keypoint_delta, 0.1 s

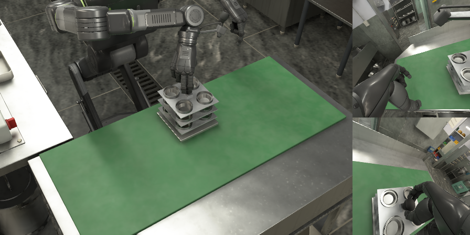R 46 903 1023, 1 100 0, -18 0 -98, 29, tips 13 24 124, 24 68 125, 6 68 125, -10 41 57, -22 41 51. L 193 856 1223, -13 98 -16, -79 0 61, 44, tips 15 -6 124, 15 -87 125, 6 -43 74, -10 -40 66, -21 -38 59. Base. Camera 1079, 1 72 70, 100 -1 0

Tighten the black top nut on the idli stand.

R502499500507500479487499520t502510498i500497500m500496499r500500500l500500500 L500500500504500497496500502t500500500i500500500m500500500r500500500l500500499 B500500500
